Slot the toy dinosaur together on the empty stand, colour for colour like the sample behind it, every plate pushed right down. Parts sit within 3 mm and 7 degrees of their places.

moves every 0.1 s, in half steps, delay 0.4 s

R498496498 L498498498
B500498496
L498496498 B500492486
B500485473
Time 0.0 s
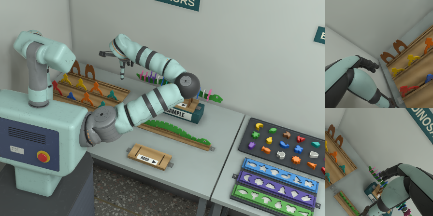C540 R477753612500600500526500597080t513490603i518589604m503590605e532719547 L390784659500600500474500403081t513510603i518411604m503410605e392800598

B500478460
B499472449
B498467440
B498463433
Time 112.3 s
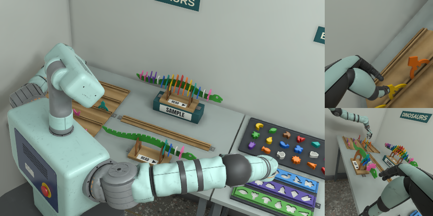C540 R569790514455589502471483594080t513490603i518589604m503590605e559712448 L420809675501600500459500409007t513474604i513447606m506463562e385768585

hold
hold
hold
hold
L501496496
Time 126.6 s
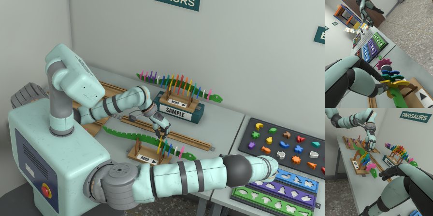C540 R569790513455589502471483594080t513490603i518589604m503590605e559712448 L516799566507600499405507531000t513469604i514454605m506463556e425784569

L498476498m500500502
L496466503m500500502
L493468505500498500500i500499500e507490507
L486476514500492500500t500503500i500497500m500500502
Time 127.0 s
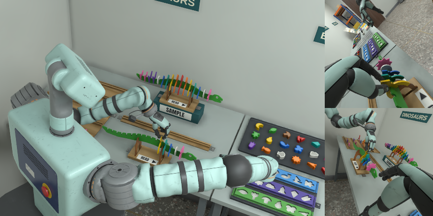C540 R569790513455589502471483594080t513490603i518589604m503590605e559712448 L516799566507600499405507531001t513471604i513452605m506463557e425784569

L476486529500488500500
L462494547500482500500m500500502
L450498563498474502500
L441500572498468502500m500500502e449504511
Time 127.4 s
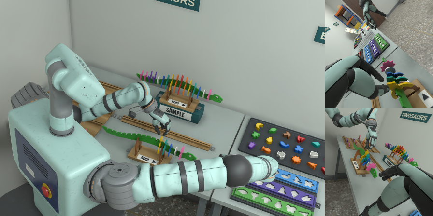C540 R569790513455589502471483594080t513490603i518589604m503590605e559712448 L516793566507600499405507530003t513472604i513450605m506463559e426782571

L436504579500466502500e446506505
L434506583500466502500e446502505
L434506583498466502500e448498507
L436506583498464502500e452498504
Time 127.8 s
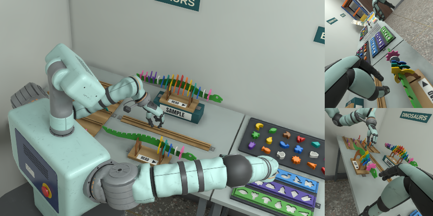C540 R569790513455589502471483594080t513490603i518589604m503590605e559712448 L508792576507600500402507516007t512475604i513447605m506463561e418782574

L436506583500464502500e458498504
L434506583500466502500e460496503
L436508581500466502500e466494503
L436508581500464502500e472494502
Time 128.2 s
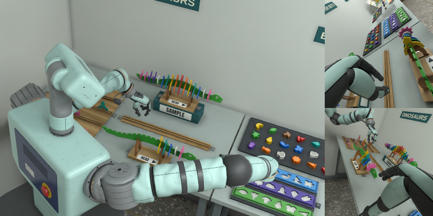C540 R569790514455589502471483594080t513490603i518589604m503590605e559712448 L494793595506600500401505490007t513475604i513447605m506463563e405782575

L434508583500464502500e476494503
L436508583500464502500e480492505
L436508583500464502500e485490506
L436510581500466502500e489490508
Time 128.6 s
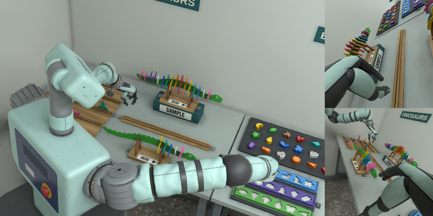C540 R569790514455589502471483594080t513490603i518589604m503590605e559712448 L480795613504600500407504464007t513475604i513447605m506463563e396781576

L436510581500466502500e495490509
L436510583500464502500
L438512581500464502500
L442512576500466502500
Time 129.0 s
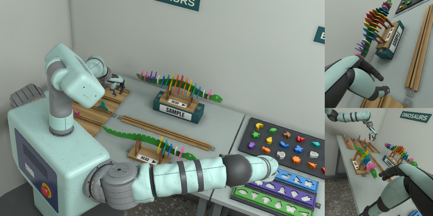C540 R569790514455589502471483594080t513490603i518589604m503590605e559712448 L466798632503600500421503439007t513475604i513447605m506463563e391780577

L445514572500470502500
L454514561500474502500
L462512547502478502500
L473510536502484502500
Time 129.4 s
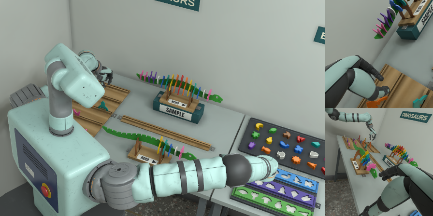C540 R569790514455589502471483594080t513490603i518589604m503590605e559712448 L451801651502600500440501420007t513475604i513447605m506463563e390777579

L483512520500490502500
L493508509
hold
hold
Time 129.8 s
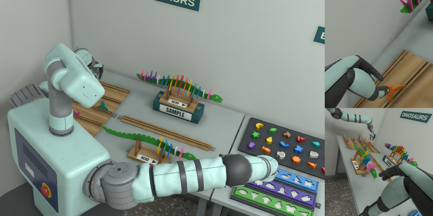C540 R569790514455589502471483594080t513490603i518589604m503590605e559712448 L441805665501600499457500410007t513475604i513447605m506463563e391773583

hold
hold
L498496498
hold
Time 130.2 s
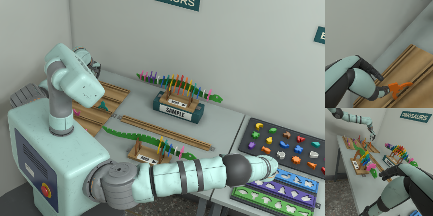C540 R569790514455589502471483594080t513490603i518589604m503590605e559712448 L438807669500600499461500408007t513475604i513447605m506463563e393772584

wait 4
L501496496
hold
hold
hold
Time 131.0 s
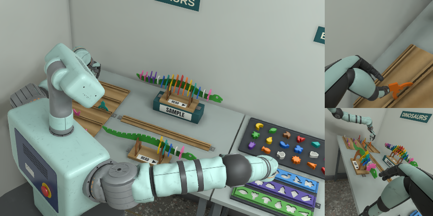C540 R569790514455589502471483594080t513490603i518589604m503590605e559712448 L438807669500600499461500408007t513475604i513447605m506463563e392772584

L500502498502498500500
L499508496t500498500i500501500
L499516496t500499500
L500520498t500496499i500504499m500500498
L500518498t500497500i500503500m499500500
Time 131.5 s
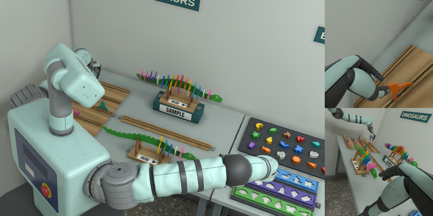C540 R569790514455589502471483594080t513490603i518589604m503590605e559712448 L438807668500600499461500408007t513475604i513447605m506463563e392772584

L500514498i500502500m500500499
Lt500501501i500499501m500500501
Lt501500500i500501500
Lt500497499i500504499m500500499
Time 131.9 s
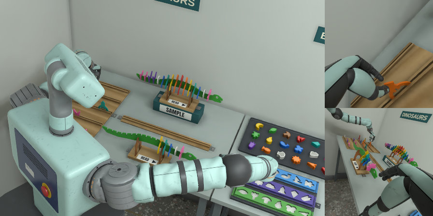C540 R569790514455589502471483594080t513490603i518589604m503590605e559712448 L439811668500600500462500408005t513473604i513448605m506463562e393773583

Lt500496500i500504500m499500500
Li500503500
Lt500498501i500503501m500500501
Lt500497500i501504500
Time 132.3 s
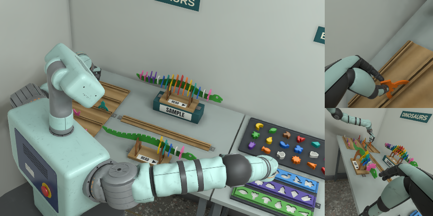C540 R569790514455589502471483594080t513490603i518589604m503590605e559712448 L439813668500600500462500408003t513472604i513450605m505463562e393774583

L498498498t500497500i501505499
Lt500496498m500500499
Lt500495498i500505498m500500497
Lt501493498i501505498
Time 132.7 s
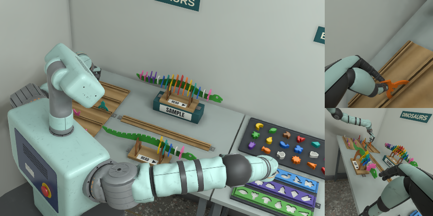C540 R569790514455589502471483594080t513490603i518589604m503590605e559712448 L439813668500600500462500408000t513468604i513453606m505463562e393774583

Li501506498m500500497
Lm500500497
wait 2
L500482498m500500498
L501464496
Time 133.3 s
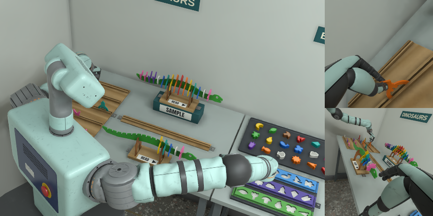C540 R569790514455589502471483594080t513490603i518589604m503590605e559712448 L438814668500600500462500408000t513467604i514455605m505463559e393774583

L505454489500504500500
L510448481500508500500
L523444463500516500500
L537444447500522500500
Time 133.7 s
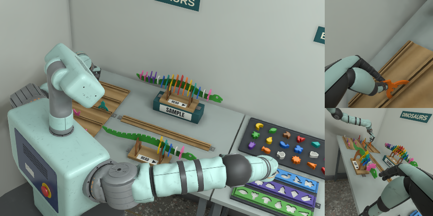C540 R569790514455589502471483594080t513490603i518589604m503590605e559712448 L438812668500600500462500408000t513467605i514455606m505463557e393774583

L546448433500528500500
L552450422498534500500
L556454418498536500500
L558460418498538500500
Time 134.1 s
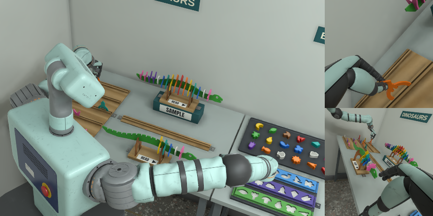C540 R569790514455589502471483594080t513490603i518589604m503590605e559712448 L443800662500600501454501411000t513467605i514455606m505463556e390773583

L559464415498538498500e514504500
L559466415498538498500e518504502
L557468416498538498500e521500505
L557470416498538500500e525498507
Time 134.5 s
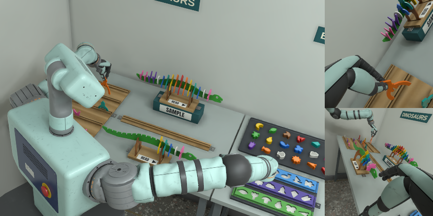C540 R569790514455589502471483594080t513490603i518589604m503590605e559712448 L453791648500600501436501423000t513467605i514455606m505463556e389774582

L559474413498538500500e529496506
L559476415498538498500e533496508
L559478415498538498500e537496507
L559482415498538498500e543498506
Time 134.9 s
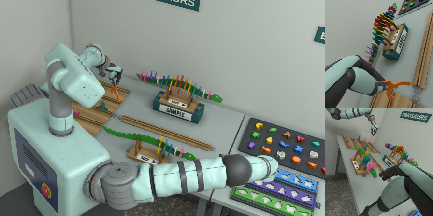C540 R569790514455589502471483594080t513490603i518589604m503590605e559712448 L468783628500600500415501448000t513467605i514455606m505463556e393774582

L559484415498538498500e549498504
L557488416498538500500e553498501
L557490416500538500500e556498497
L557494416498538498500e559502492
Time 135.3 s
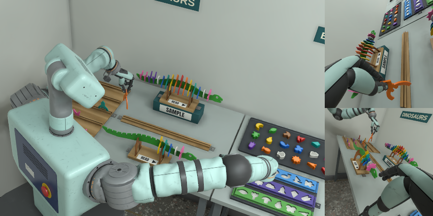C540 R569790514455589502471483594080t513490603i518589604m503590605e559712448 L479779612500600500404500471000t513467605i514455606m505463556e398773584

L558502418498536498500e561506488
L556508418500536498500e560508482
L550516425500534500500e555510475
L546526433498530500500e548514469
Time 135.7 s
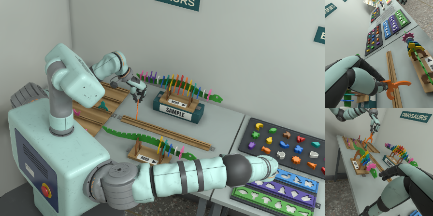C540 R569790514455589502471483594080t513490603i518589604m503590605e559712448 L493777593500600500400500499000t513467605i514455606m505463556e409773584

L532536451498522498500
L520538467500514498500
L510532483
L501524494500502500500
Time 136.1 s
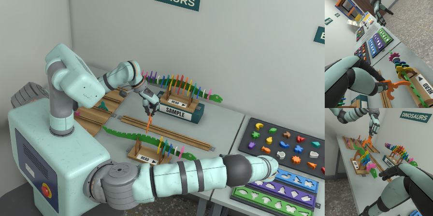C540 R569790514455589502471483594080t513490603i518589604m503590605e559712448 L505779576500600500404500527000t513467605i514455606m505463556e422774580

L498512498
hold
hold
hold
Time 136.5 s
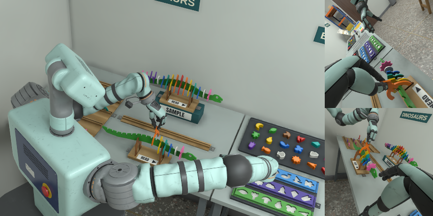C540 R569790513455589502471483594080t513490603i518589604m503590605e559712448 L511788568500600499407500538000t513467605i514455606m505463556e427778574

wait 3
L496496501
hold
L496498501
hold
hold
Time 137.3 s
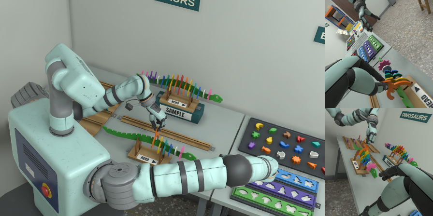C540 R569790513455589502471483594080t513490603i518589604m503590605e559712448 L511790567500600499408500538000t513467605i514455606m505463556e426779574

L498500498499498494500
L498504498499494492500
L498510498
L498514498
L498516498
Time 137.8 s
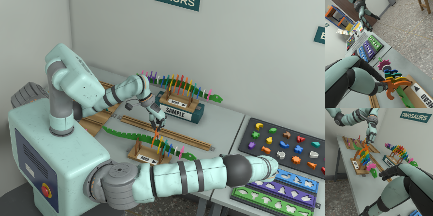C540 R569790513455589502471483594080t513490603i518589604m503590605e559712448 L511790568500600499408500538000t513467605i514455606m505463556e426779574

L498512498500500498500
L498508500
L498504500
Le505504493
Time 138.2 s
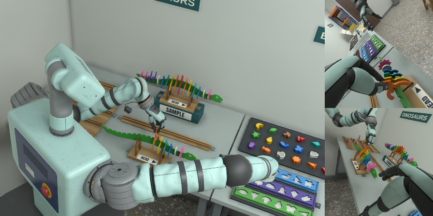C540 R569790513455589502471483594080t513490603i518589604m503590605e559712448 L511793567503600499407504536000t513467605i514455606m505463556e424782571

hold
hold
hold
hold
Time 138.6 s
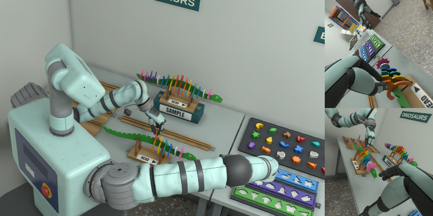C540 R569790513455589502471483594080t513490603i518589604m503590605e559712448 L511795567504600498407504536000t513467605i514455606m505463556e423783570

L496500501
L496504501
L496506501
hold
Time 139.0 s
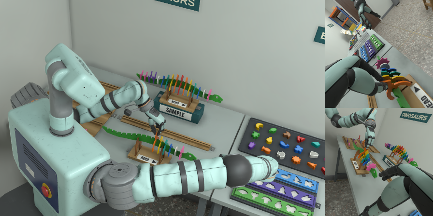C540 R569790513455589502471483594080t513490603i518589604m503590605e559712448 L511795567504600498407504536000t513467605i514455606m505463556e424784570

L498500500
hold
hold
Lt501496499i500505499
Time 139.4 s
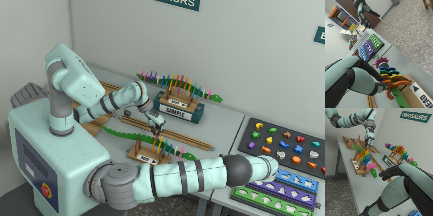C540 R569790513455589502471483594080t513490603i518589604m503590605e559712448 L511797567504600498407504536000t513467605i514455606m505463556e423784569

Lt500499500i500502500
Lt500501500i500499500
Lt500501500
Lt500502500i500498500
Lt500502500i499496500
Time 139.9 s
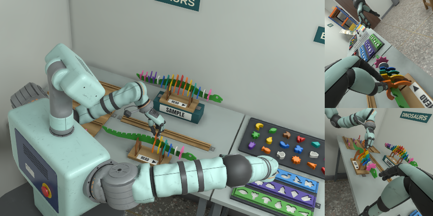C540 R569790513455589502471483594080t513490603i518589604m503590605e559712448 L511797567504600498407504536000t513467605i514454606m505463556e423784569

Lt500503499i499493499
Li499491499
Li500494499m500500501
Li500497500m500499503
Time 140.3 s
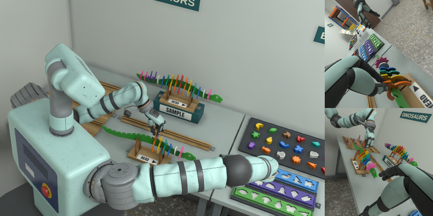C540 R569790513455589502471483594080t513490603i518589604m503590605e559712448 L511797567504600498407504536000t513470605i514455606m505463556e423784569

L498494498i500501500
L498480498m500499503
L494464501m500500502
L483452506500496500500m500500502
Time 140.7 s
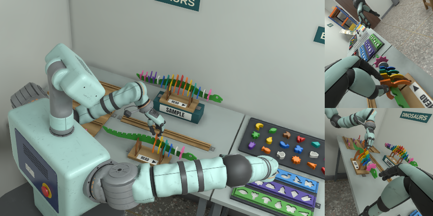C540 R569790513455589502471483594080t513490603i518589604m503590605e559712448 L511797568504600498407504536004t513472604i513449605m505463556e423784569

L469444512500490500500t500502500i500498500
L450448519500484500500m500500501e469486526
L429458526498478500500m500500501e449492523
L412472534498474502500e424496520
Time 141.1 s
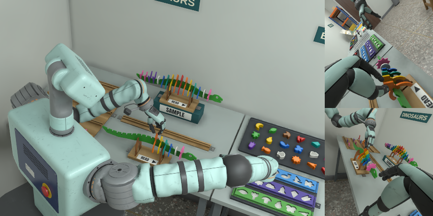C540 R569790513455589502471483594080t513490603i518589604m503590605e559712448 L511793568504600498407504536004t513472604i513449605m505462559e424783571

L400486539498470502500e409498512
L394496540500468502500m500501501e399502501
L394504540500468502500e398504489
L396510540498466502500e398504477
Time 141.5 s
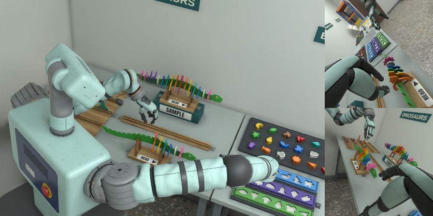C540 R569790513455589502471483594080t513490603i518589604m503590605e559712448 L500782572504600499403505524007t513474604i513448605m505462561e416780577

L398514540498466502500e403504467
L396518540500468502500e407504456
L396522540500468502500e412506447
L398524540500468502500e423506440
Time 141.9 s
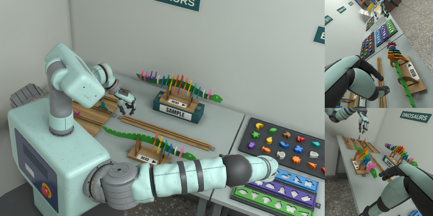C540 R569790514455589502471483594080t513490603i518589604m503590605e559712448 L478781581504600500400504500006t513474604i513447605m505463562e394780577

L398526540500468502500e435508434
L398528540499466504500e444508431
L398530540498466502500e455506431
L398530540500468502500e463506432
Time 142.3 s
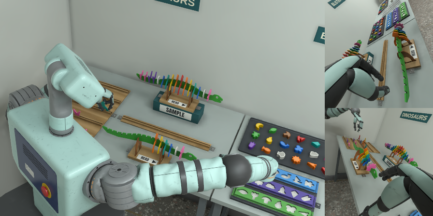C540 R569790514455589502471483594080t513490603i518589604m503590605e559712448 L453786591504600500404504473006t513474604i513447605m505463562e369782563

L398532540501468504500e471508435
L398532538501468504500e480508442
L398534538500468502500e487508447
L400536539500468502500e492508455
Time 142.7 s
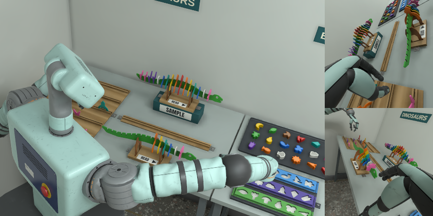C540 R569790514455589502471483594080t513490603i518589604m503590605e559712448 L434791598503600499412502452006t513474604i513447605m505463562e360783551

L400536539501468504500e497506464
L400538538501468504500e502508469
L400540536500468502500e505508477
L406540535500470502500e506508485
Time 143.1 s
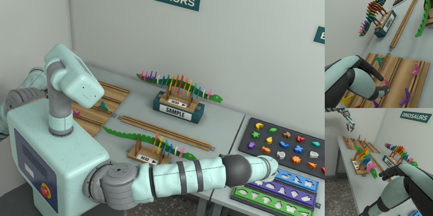C540 R569790514455589502471483594080t513490603i518589604m503590605e559713448 L412799607503600499426502433006t513474604i513447605m505463562e355785538

L413538532500472502500e507506493
L429534526500478502500e508506497
L444530520500482502500
L463524511500488502500
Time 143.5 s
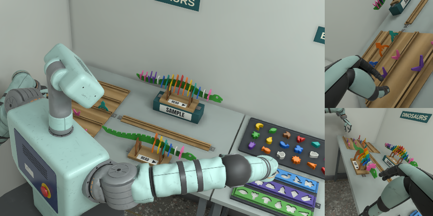C540 R569790514455589502471483594080t513490603i518589604m503590605e559713448 L390807616502600500444501417006t513474604i513447605m505463562e355786532

L480518505500494502500
L492510499
L498502498
hold
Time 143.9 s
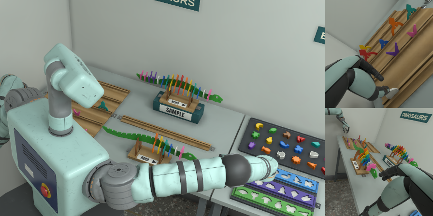C540 R569790514455589502471483594080t513490603i518589604m503590605e559713448 L374816622502600499460500408006t513474604i513447605m505463562e356787531

hold
hold
hold
hold
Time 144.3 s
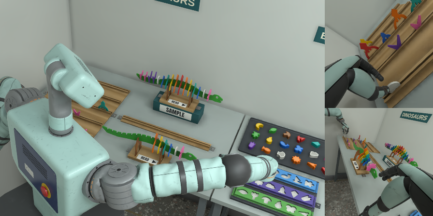C540 R569790514455589502471483594080t513490603i518589604m503590605e559713448 L372818623501600499461500408006t513474604i513447605m505463562e356788531

hold
hold
L501502496502498502500
L501508496t500499500i500502500
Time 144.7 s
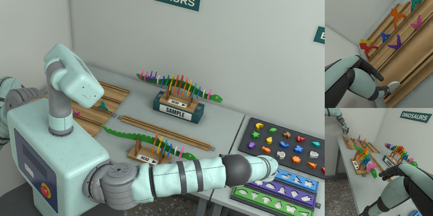C540 R569790514455589502471483594080t513490603i518589604m503590605e559713448 L372818623501600499461500408006t513474604i513447605m505463562e356788531

L501514496i500501500
L502518498t500496499i500504499m500500498
L500516498t500497500i500502500m500500501
L498512498t500499500i500502500m499500500
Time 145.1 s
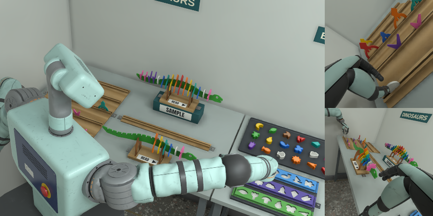C540 R569790514455589502471483594080t513490603i518589604m503590605e559713448 L373819623500600500462500408006t513474604i513447605m505463562e357788531

L500506498t500501501i500500501m500500501
Lt500501500i500501500
Lt501496499i501505498m500500498
Lt500496500i500503500m500500501
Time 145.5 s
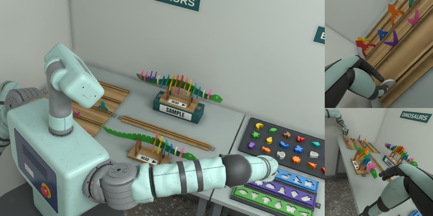C540 R569790514455589502471483594080t513490603i518589604m503590605e559713448 L373823622500600500462500408002t513471604i513450605m505463562e358789530

Li500503501m500500501
Lm500500501
Lt500497501i501505500
Lt500496500i501504499
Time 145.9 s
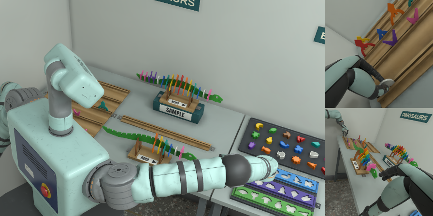C540 R569790514455589502471483594080t513490603i518589604m503590605e559713448 L373823622500600500462500408000t513470604i514453604m505463561e359789530

Lt500499500i501504499
Lt500495498i501507498m500500498
Lm500500497
Lt501494498i501508497
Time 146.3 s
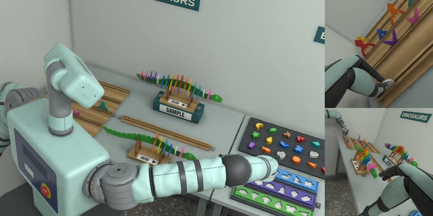C540 R569790514455589502471483594080t513490603i518589604m503590605e559713448 L373823622500600500462500408000t513468605i514454606m505463562e359789530

Lm500500497
hold
Lm500500497
hold
